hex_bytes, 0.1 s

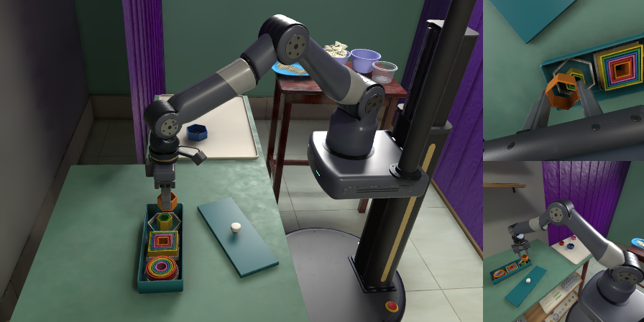R -146 675 820, 0 100 1, 13 1 -99, 41. Base. Camera 754, 3 56 83, 100 -6 0

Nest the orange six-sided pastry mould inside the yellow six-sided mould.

7E883F8257FC80580EB53800800800
